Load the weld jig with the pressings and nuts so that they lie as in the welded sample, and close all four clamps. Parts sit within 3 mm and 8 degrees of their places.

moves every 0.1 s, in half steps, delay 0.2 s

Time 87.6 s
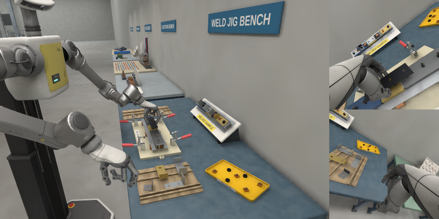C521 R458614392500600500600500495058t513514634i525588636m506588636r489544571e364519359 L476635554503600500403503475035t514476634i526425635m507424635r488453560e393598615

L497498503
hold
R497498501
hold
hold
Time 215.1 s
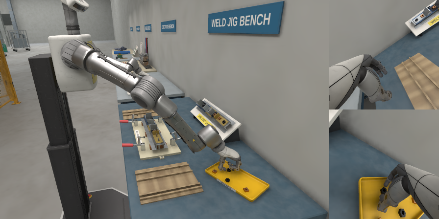C521 R572660463500600500600500497012t516530622i518571623m507547580r489543572e480554444 L457614691500600500405500469050t513482634i526417636m507416636r489456571e347541695

Rt501505500i501495500
Rt500502500i500498500
Rt500503499i500498499m500500499r500500499
Rt501506498i501495498m500500497r500500497
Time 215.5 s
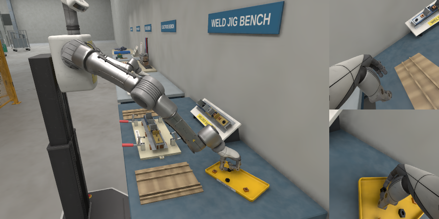C521 R572660463500600500600500497005t517536622i519567623m507547580r489543572e480554444 L457614691500600500405500469050t513482634i526417636m507416636r489456571e347541695

Rt500508497i501492497m500500496
Rt500508497r500500497
R496498499t500508497i501492497m500500497r500500497
R496490499t500508497m500500497r500500497
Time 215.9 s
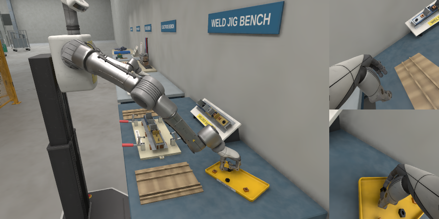C521 R572660463500600500600500497004t517537622i519566623m507547578r489543569e480554444 L457614691500600500405500469050t513482634i526417636m507416636r489456571e347541695

R496476499t500508497m500500497r500500497
R496462499t500508498m500500497r500501497e511460493
R496466499e511462498
R498480499t500508498m500500497r500501497e508482503
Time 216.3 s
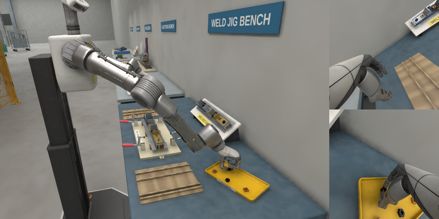C521 R572658463500600500600500497003t517537622i518566623m507547574r489544566e480552443 L457614691500600500405500469050t513482634i526417636m507416636r489456571e347541695

hold
Rt500508497m500500497r500501498
hold
R495486502t500508497m500501498r500501499
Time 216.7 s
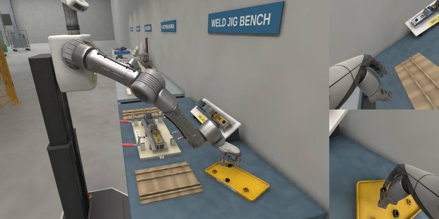C521 R572654462500600500600500497003t517537622i518566623m507547571r489545562e481547442 L457614691500600500405500469050t513482634i526417636m507416636r489456571e347541695

R492466505500498500500
R482446519500496500500
R465436538500494500500
R448438560499490502500
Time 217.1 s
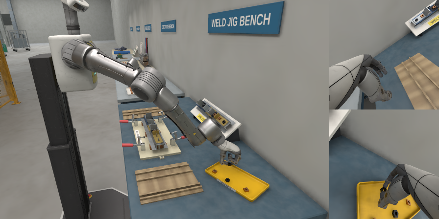C521 R571651463500600500600500498004t517537622i518566623m507548568r489546561e481544440 L457614691500600500405500469050t513482634i526417636m507416636r489456571e347541695

R439450574499488502500
R435464580499486502500e502466494
R433474584501486503500e503476499
R430480587501484503500e505486504
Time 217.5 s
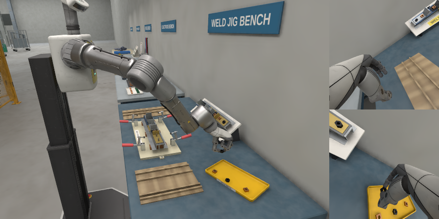C521 R562639475500600500600500504004t517537622i518566623m507548568r489546561e480533434 L457613691500600500405500469050t513482634i526417636m507416636r489456571e347541695

R430484587502484501500e507490509
R431486585502486501500
R429490585499486502500
R428492587499484502500
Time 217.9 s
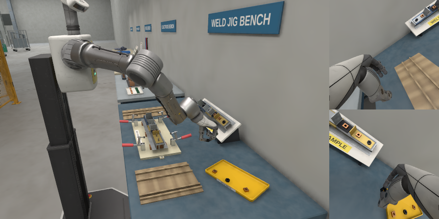C521 R549634493501600500599500514004t517537622i518566623m507548568r489546561e480529433 L457614691500600500405500469050t513482634i526417636m507416636r489456571e347541695

R429492589500484500500e519506530
R430492587502486501500e522506538
R431492585501486503500
R431494584499486502500t500508497r500501499
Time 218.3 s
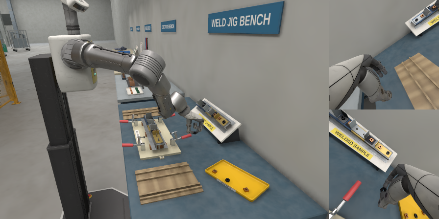C521 R534632511500600499597500525004t517537622i518566623m507548568r489546561e483530437 L457614691500600500405500469050t513482634i526417636m507416636r489456571e347541695

R431492585500486500500t500508497e524518551
R431492585500486500500t500508497e525512554
R431492585499484502500t500508498e524518562
R431492585499484502500t500508498e522518561
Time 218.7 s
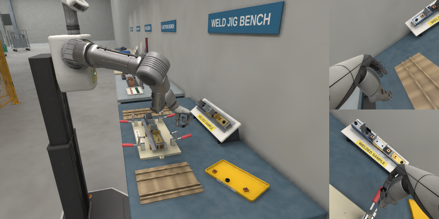C521 R520631530500600499594500534004t517537622i518566623m507548568r489547560e487533446 L457614691500600500405500469050t513482634i526417636m507416636r489456571e347541695

R429492583502486501500t500508497e520520567
R429492583502486501500t500508497e519518575
R431492584500486500500t500508497e518518579
R431492585500486500500t500508497e514520584
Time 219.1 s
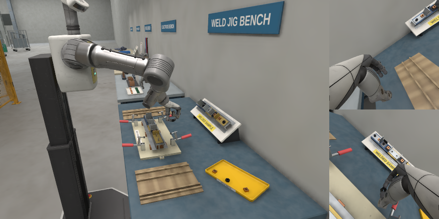C521 R506630548500600499590500544004t517537622i518566623m507548568r489547560e492537459 L457614692500600500405500469050t513482634i526417636m507416636r489456571e347541695

R431492585500486500500t500508497e512518585
R431492584500484500500t500508497e507518587
R431492584500484500500t500508498e503514591
R431494585502486501500t500508498e498516593
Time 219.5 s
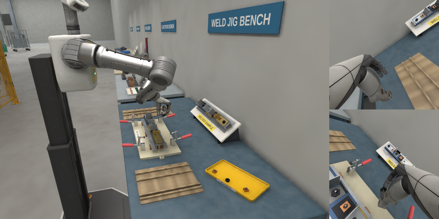C521 R491628567500600499585500553004t517537622i518566623m507548568r489547560e495541476 L457614692500600500405500469050t513482634i526417636m507416636r489456571e347541695

R429498583502486501500t500508497e492520593
R429504583500486500500t500508497e485524593
R432510582500486500500t500508497e479526592
R440522572500488500500t500508497e475532580
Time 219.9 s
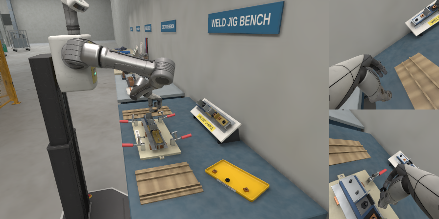C521 R477628585500600499578501562004t517537622i518566623m507548568r489547560e495544495 L457614692500600500405500469050t513482634i526417636m507416636r489456571e347541695

R452534555502490501500t500508497e475534563
R469538533502494501500t500508497
R484534514t500508498
R495522502503498499500t500508498
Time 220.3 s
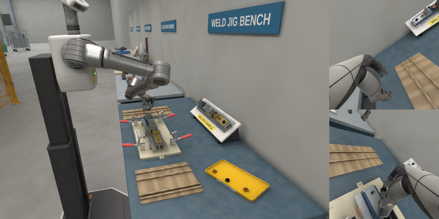C521 R465633601500600498573501569004t517537622i518566623m507548568r489547560e490550512 L457614692500600500405500469050t513482634i526417636m507416636r489456571e347541695

Rt500508497
Rt500508497
Rt500508497
Rt500508497
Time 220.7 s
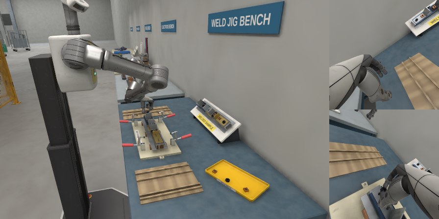C521 R463638603500600499571501570004t517537622i518566623m507548568r489547560e488555515 L457614691500600500405500469050t513482634i526417636m507416636r489456571e347541695

Rt500508497
Rt500508497
Rt500508498
Rt500508498
Rt500508497
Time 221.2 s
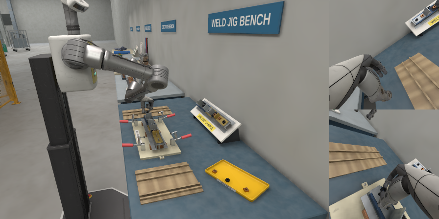C521 R463638603500600499571500570004t517537622i518566623m507548568r489547560e488555514 L457614692500600500405500469050t513482634i526417636m507416636r489456571e347541695

Rt500508497
Rt500508497
Rt500508497
Rt500508497
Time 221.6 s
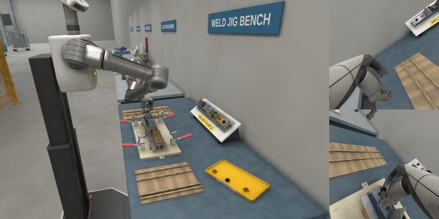C521 R463638603500600499571500570004t517537622i518566623m507548568r489547560e488555514 L457614692500600500405500469050t513482634i526417636m507416636r489456571e347541695

Rt500508497
Rt500508497
Rt500508498
Rt500508498
R499498496t500508497
Rt500508497
R499500497t500508497
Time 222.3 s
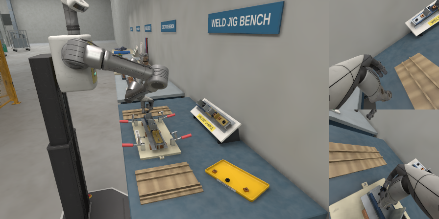C521 R463638603500600499571500570004t517537622i518566623m507548568r489547560e488555514 L457614692500600500405500469050t513482634i526417636m507416636r489456571e347541695

R497504497500502500500t500508497
R498508495t500508497
R498510495t500508497
R499510496t500508498
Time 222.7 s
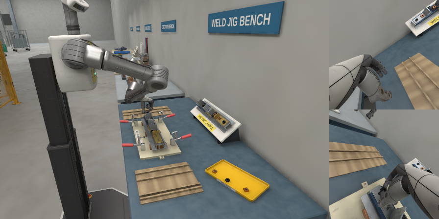C521 R463639603500600499572501569004t517537622i518566623m507548568r489547560e488555514 L457614692500600500405500469050t513482634i526417636m507416636r489456571e347541695

R499510497t500508498
R499510497t500508497
R499510497t500508497
R499510497t500508497
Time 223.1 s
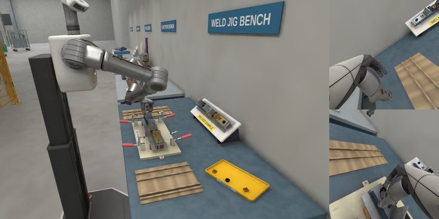C521 R463641603500600499572501569004t517537622i518566623m507548568r489547560e487557514 L457614692500600500405500469050t513482634i526417636m507416636r489456571e347541695

R499508497t500508497
R499504497t500508497
Rt500508497e500496506
Rt499508498
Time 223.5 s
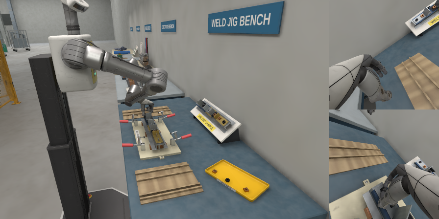C521 R463643603500600499572501569004t517537622i518566623m507548568r489547560e487559514 L457614692500600500405500469050t513482634i526417636m507416636r489456571e347541695

Rt499508498
Rt500506498i501495498
Rt500502499i500498499
Rt500500499i500501500
Rt500499500
Ri500501500
Rt500499500i500501500
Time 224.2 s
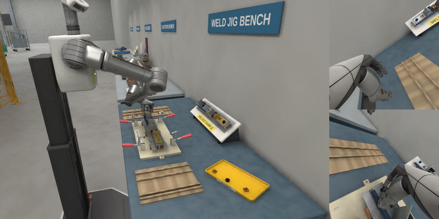C521 R463643603500600499572500569005t517536622i518567623m507548568r489547560e487558514 L457614692500600500405500469050t513482634i526417636m507416636r489456571e347541695

Rt499497500i499504500
hold
Ri499504501
hold
R499494497t500498500i500503501
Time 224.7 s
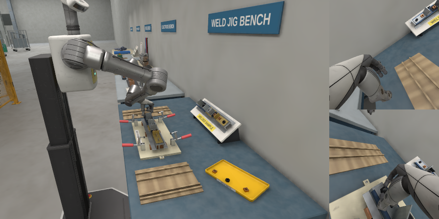C521 R463643603500600499572500569010t517532622i518570622m507548568r489547560e487558514 L457614692500600500405500469050t513482634i526417636m507416636r489456571e347541695

R499474497t500499500
R503452491500502500500t500499500i500501500m500499502r500499502
R517434470500508500500t500499500i500499500m500499506r500497506e523456478
R532432446500514500500m500498508r500497507e528448459
R544446427500520500500t500499500m500499508r500498507e527458437
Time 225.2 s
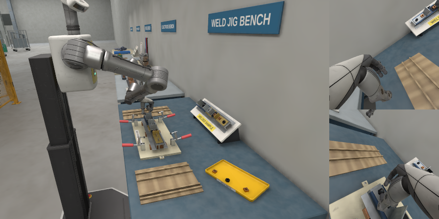C521 R463638602500600500572500569013t517531622i518573623m507548568r489547560e488556513 L457614692500600500405500469050t513482634i526417636m507416636r489456571e347541695

R554464411500524500500m499500506r500499505e522470423
R558480404498524499500r500500504e518476415
R561490403498524499500e511484412
R561498403498526499500e506484413
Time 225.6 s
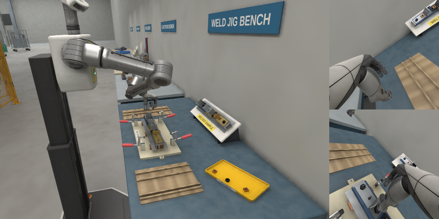C521 R472627588500600500581500559012t516530622i518572623m507546578r489543569e494547500 L457614692500600500405500469050t513482634i526417636m507416636r489456571e347541695

R560500405500526500500e500486413
R560504405500526500500e495488415
R558508404498526499500m500501501e492488416
R558508404498524499500e489486419
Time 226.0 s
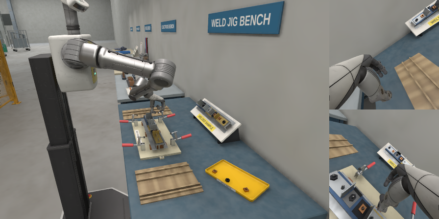C521 R485626569500600500590500543013t516530622i518572623m506547579r489544571e495544481 L457614692500600500405500469050t513482634i526417636m507416636r489456571e347541695

R560508405500524500500e484486420
R560508405500526500500e482484426
R560508405498526499500e482480432
R558510404498526499500e479484435
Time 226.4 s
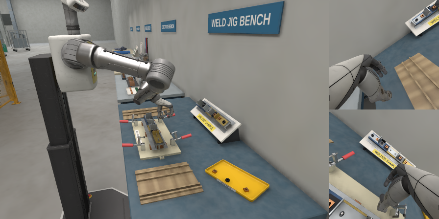C521 R498628549500600500597500526013t516530622i518572623m506547580r489544571e492541463 L457614692500600500405500469050t513482634i526417636m507416636r489456571e347541695

R558508406500526500500e478484439
R560508405501524498500e476484442
R560508405501524498500e476486449
R558508404500526500500e477486453
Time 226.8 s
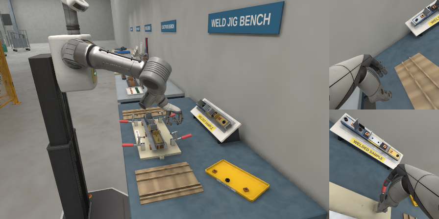C521 R510630529499600500600501507013t516530622i518572623m506547580r489544571e488537449 L457614692500600500405500469050t513482634i526417636m507416636r489456571e347541695

R558508406500526500500e480482461
R560508405500524500500
R560508405498524499500
R560508405499526497500e482492472
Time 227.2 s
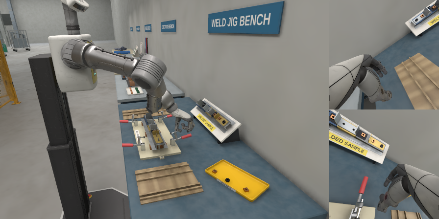C521 R523632509499600500599501489013t516530622i518572623m506547580r489544571e482534438 L457614691500600500405500469050t513482634i526417636m507416636r489456571e347541695

R558508406501526498500e488490481
R558506406501526498500
R560506405498524499500
R559508407498524499500
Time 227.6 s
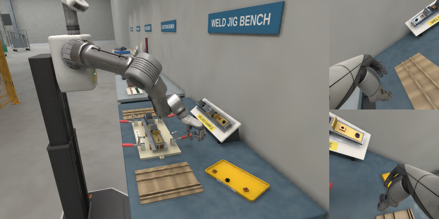C521 R536634490499600500596501471013t516530622i518572623m506547580r489544571e479531432 L457614691500600500405500469050t513482634i526417636m507416636r489456571e347541695

R559510407501526498500e498502499
R558514406501526498500e502504505
R557516408499524497500
R554524411498524499500
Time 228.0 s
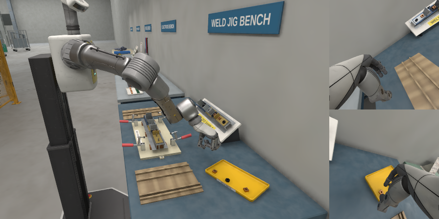C521 R549636470499600500589501454013t516530622i518572623m506547580r489544571e477531430 L457614691500600500405500469050t513482634i526417636m507416636r489456571e347541695

R552532417498522499500
R542540432498518499500
R530544453499512497500e512544532
R516538474499508497500e511536529
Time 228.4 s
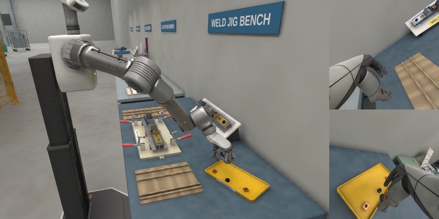C521 R561642451499600501580501439013t516530622i518572623m506547580r489544571e478536432 L457613691500600500405500469050t513482634i526417636m507416636r489456571e347541695

R504530489
R496516499
hold
R497500501
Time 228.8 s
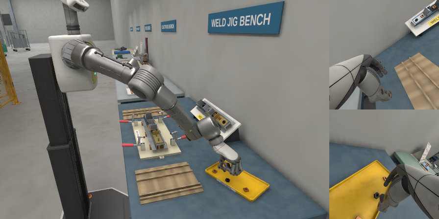C521 R565650444499600500575501434013t516530622i518572623m506547580r489544571e480543437 L457614691500600500405500469050t513482634i526417636m507416636r489456571e347541695

hold
hold
hold
R498498499
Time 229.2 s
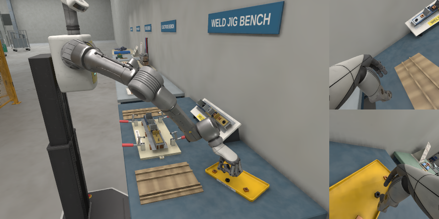C521 R565651444499600500575501434013t516530622i518572623m506547580r489544571e480544437 L457614691500600500405500469050t513482634i526417636m507416636r489456571e347541695

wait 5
R497498501
hold
hold
R498502499
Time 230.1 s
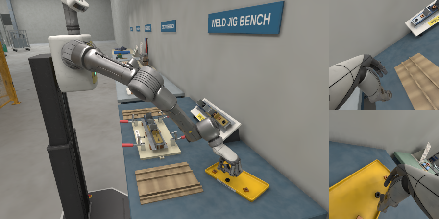C521 R565651444499600500575500434013t516530622i518572623m506547580r489544571e480544438 L457614691500600500405500469050t513482634i526417636m507416636r489456571e347541695

R496516501
R494534500501498498500
R494538500
R496534499
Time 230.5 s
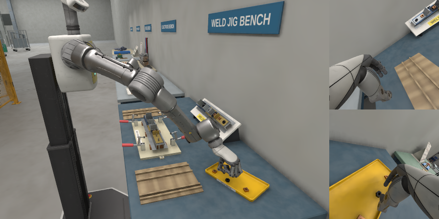C521 R565653445499600500576500434013t516530622i518572623m506547580r489544571e480545438 L457614691500600500405500469050t513482634i526417636m507416636r489456571e347541695

R496524499
R496516501
R498506499
hold
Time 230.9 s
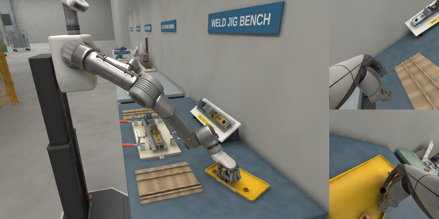C521 R565660444500600500576500435013t516530622i518572623m506547580r489544571e479552440 L457614691500600500405500469050t513482634i526417636m507416636r489456571e347541695

hold
Rt500501500
Rt501504500i500496501
hold
Rt501504501
Rt501504500i501496500
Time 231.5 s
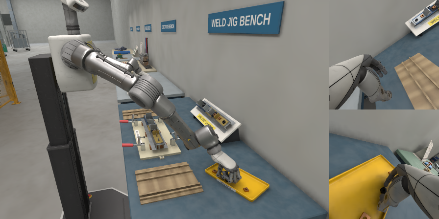C521 R565660444500600500576500435012t516531622i518571623m506547580r489544571e479552441 L457614691500600500405500469050t513482634i526417636m507416636r489456571e347541695

Rt501504500i501496500
Rt501505500i500496501
Rt500502499i500499499
Rt500505498i500496498m500500497r500500498
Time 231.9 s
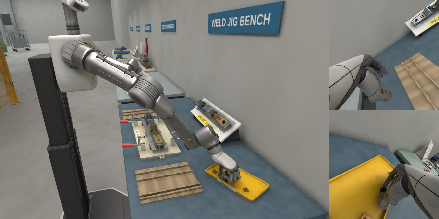C521 R565660444501600500576500435005t517536622i519567623m506547580r489544571e479552441 L457614691500600500405500469050t513482634i526417636m507416636r489456571e347541695

Rt501508496i501492496r500500497
R496500499t500508497m500500497r500500497
R496492499t500508498m500500497r500500497
R496482499t500507498i501493498m500500497r500500497
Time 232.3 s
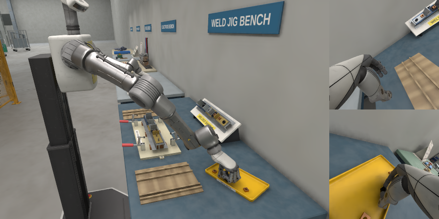C521 R565660445500600500576500435004t517537622i518567622m506547578r489544569e479553441 L457614691500600500405500469050t513482634i526417636m507416636r489456571e347541695

R498468499t500507498m500500497r500500497e506474494
R498462499t500507498m500500497r500501497
R498472499
Rt500507497m500500497r500501497
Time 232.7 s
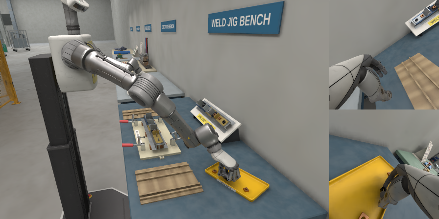C521 R565657444500600500576500435003t517537622i518567623m507547574r489544565e479549439 L457614691500600500405500469050t513482634i526417636m507416636r489456571e347541695

Rt500508497m500500497r500501497
R498498499t500508497m500500497
R496496501t500507498m500501497r500501498
R486494510500494500500t500507498r500501499
